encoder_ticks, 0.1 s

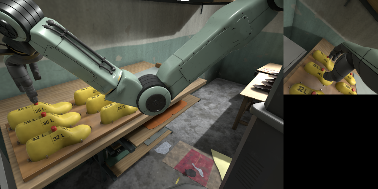R joints -85 41 91 -37 -103 39, 258 653 212, 11 3 -99, 89 45 11, 60, tips 19 16 149, 31 96 150, 8 96 150, -13 48 80. Torso joints 662. Base. Camera -256 448 444, 83 -28 -48, -31 -95 2
1084,2519,3080,1624,874,2490,60,19,16,149,31,96,150,8,96,150,-13,48,80,662,0,0,2048

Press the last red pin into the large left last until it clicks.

done
